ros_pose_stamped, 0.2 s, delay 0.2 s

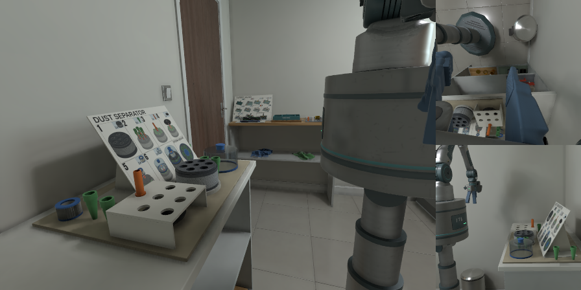R -49 456 1131, 1 0 -100, 0 100 0, 90. Base. Camera -13 732 1177, 63 -74 -23, -77 -64 -6
pose: {position: {x: -0.0487, y: 0.4559, z: 1.1314}, orientation: {x: 0.000, y: 1.000, z: -0.002, w: 0.003}}
gripper: {position: 0.0900}
base: {forward: 0.0000, left: 0.0000, turn_left: 0.000}

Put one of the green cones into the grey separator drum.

pose: {position: {x: -0.0399, y: 0.4518, z: 1.1335}, orientation: {x: 0.000, y: 1.000, z: 0.000, w: -0.002}}
base: {forward: 0.0632, left: -0.0386, turn_left: -0.001}
